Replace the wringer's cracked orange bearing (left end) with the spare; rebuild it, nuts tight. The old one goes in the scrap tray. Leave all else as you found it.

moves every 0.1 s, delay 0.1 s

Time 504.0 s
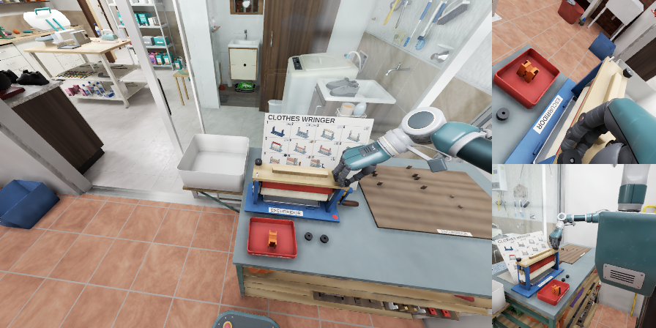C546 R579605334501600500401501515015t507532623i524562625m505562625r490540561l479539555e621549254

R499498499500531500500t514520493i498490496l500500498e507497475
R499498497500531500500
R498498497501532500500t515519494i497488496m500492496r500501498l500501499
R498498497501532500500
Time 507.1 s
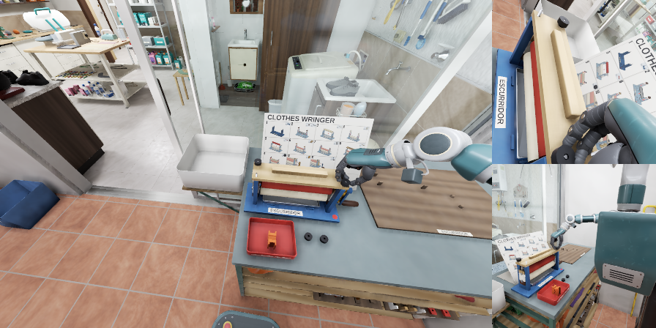C546 R580605335501600501426500567016t514529623i524568625m506553620r490543556l478542551e623549242

Rt502489501i500506500m501526504r500499505l500499504
Rt500495500i500501500m500513502r500499503l500499503
R500500500500499500500t499499500i500499500m500501501r500498503l501498503
Rt499501500m500496501r500498504l501498503
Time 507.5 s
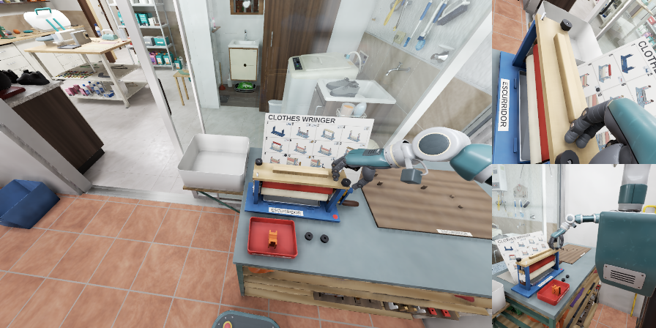C546 R579605334501600501425500567040t516520624i524573625m507577625r490541561l478539556e624549243

R499496499i500499500
R498489499m500498500l500500501
R498481498r500501501l500501501
R498475498r500501501
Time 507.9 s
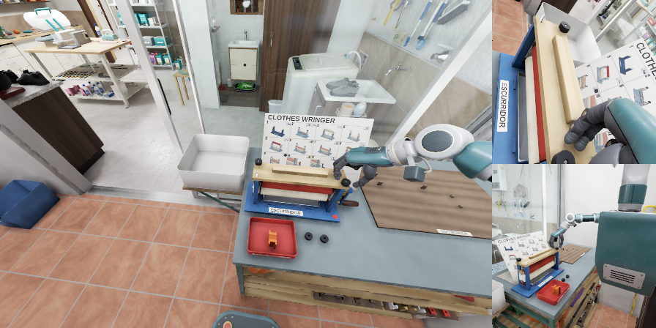C546 R579601334501600501425500566037t515521624i524572625m507573625r490540565l479538558e624549243

R493475493500499500500l500501501
R484481484r500500501
R474490473499499500500
R467495464499499500500
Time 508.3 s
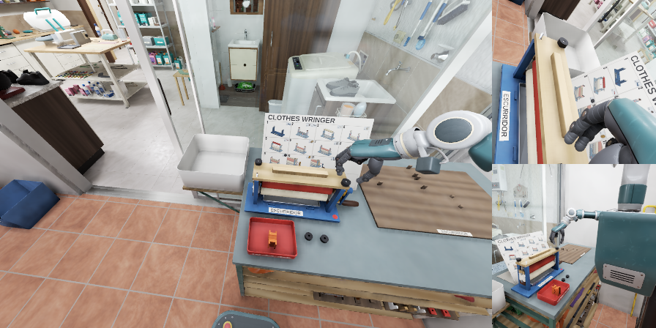C546 R574594329501600501425500566037t515521624i524572625m507573625r490540566l478539559e624548239

R463499460500498500500
R463503461500498500500
R468510467
R477522476499499500500
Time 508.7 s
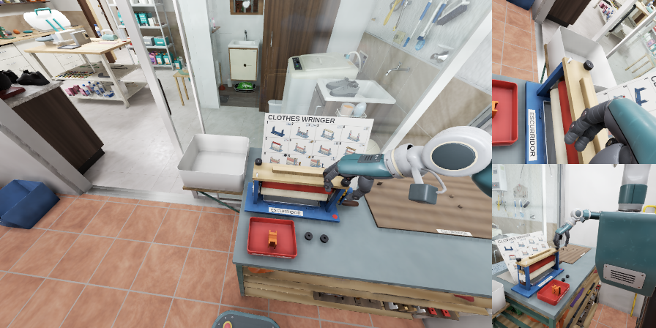C546 R560595314501600501423500564037t515521624i524572625m507573625r490540566l478539559e625550233

R486535485499498500500
R493546493e500505498
R497553497e500505503
R499554499500499500500e500506507
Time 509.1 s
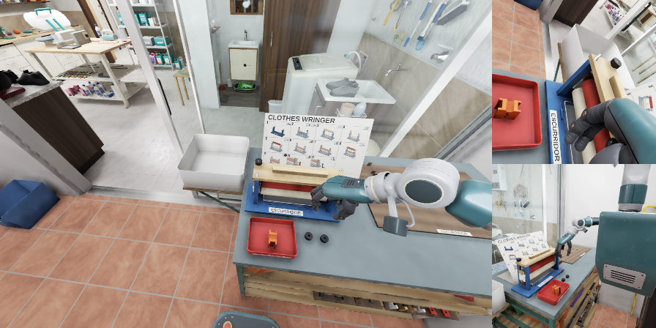C546 R557613310501600500422501563037t515521624i524572625m507573625r490540566l478539559e625552234

R499553499500498500500
R499550499
R499542499500499500500
R499530499500499500500
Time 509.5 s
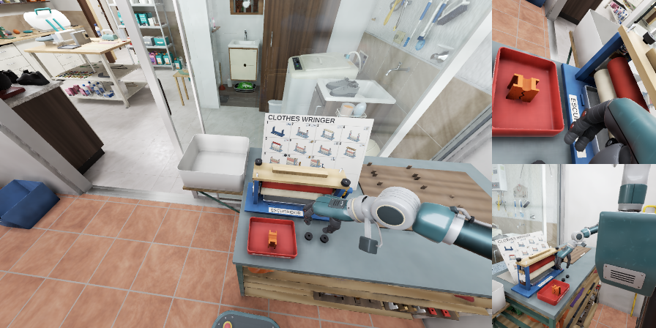C546 R557633310501600499421501561037t515521624i524572625m507573625r490540566l478539559e625555239

R499517499
R499507498
R499501499
hold
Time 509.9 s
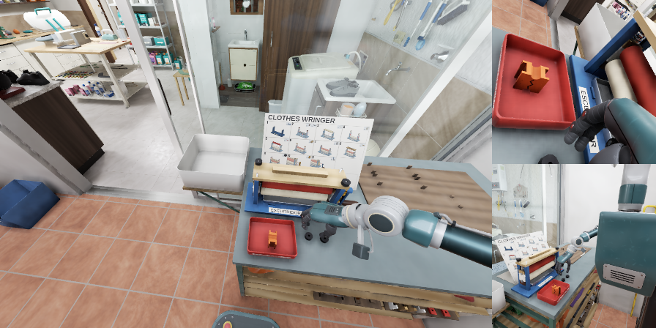C546 R557638310501600499420501560037t515521624i524572625m507573625r490540566l478539559e625557240

hold
R497506499501500500500
R496514499501501501500
R495523499501501501500
R496526499e498504512
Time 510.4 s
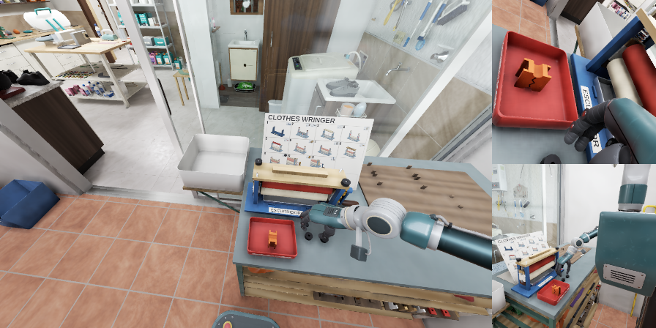C546 R556642310500600500421500561037t515521624i524572625m507573625r490540566l478539559e624558242

R497523499
R498515499
R498507498
hold
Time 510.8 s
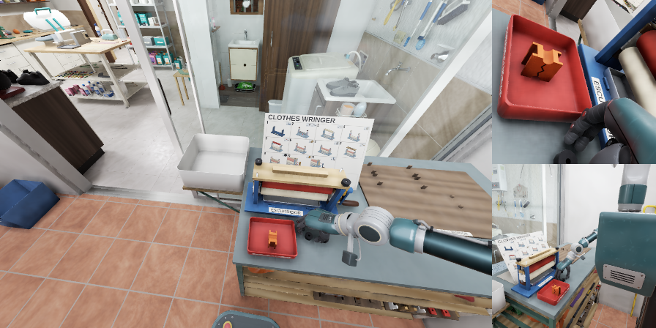C546 R556650310500600500421500561037t515521624i524572625m507573625r490540566l478539559e623559246

hold
hold
Rt500504500i500495500m500495500
hold
Rt500504500i500495500m500495500
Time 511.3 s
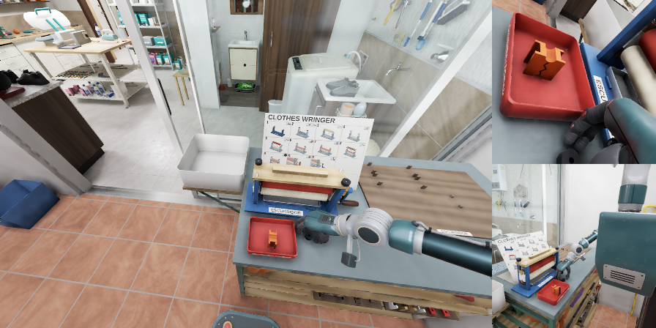C546 R556650310500600500421500561033t515522624i524570626m507570625r490540566l478539559e623559246

Rt500504500i500494500m500495500
Rt500504500i500495500m500495500
Rt500504500i500494500m500495500
Rt500504500i500494500m500495500
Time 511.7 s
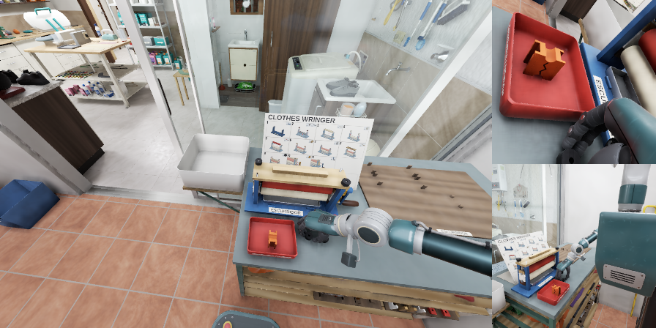C546 R556650310500600500421500561022t515527624i524563626m507564625r490540566l478539559e623559246

Rt500499500i500496500m500499500
Rt500505499i499498499m500498499r500500499
Rt501511497i499497498m499497498r500500497l501500498
Rt501515496i499496498m499495498
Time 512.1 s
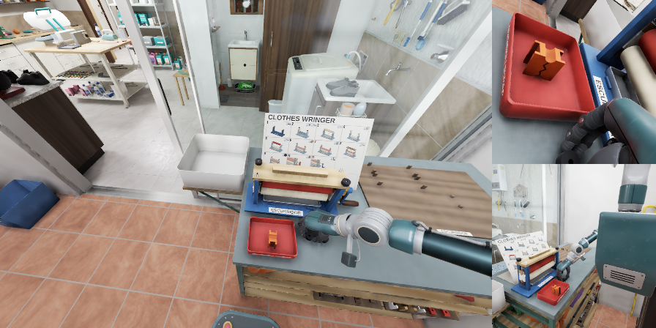C546 R556650310500600500421500561020t515527624i524561626m507562625r490540566l478539559e623559246

Ri499495498r500500497l501501497
R498496499i499493498m500493498r500500497
R498488499r500500497l500500498
R499476499m500493497r500500497l500500498
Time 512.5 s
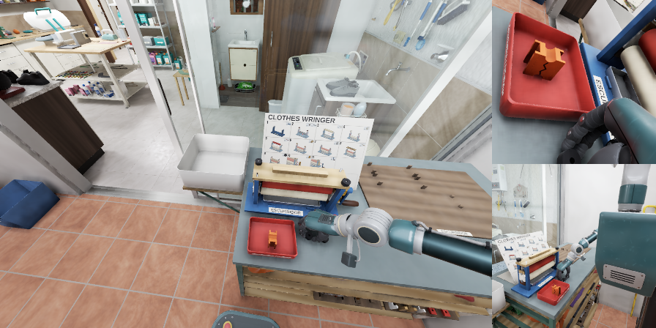C546 R556649310500600500421500561018t515529624i524561625m506562625r490540562l479540556e624559245

R499464499500498500500r500500497l500500498
R498459500500491500500
R496460501500480499500r500501497l500501498
R493458504500468499500
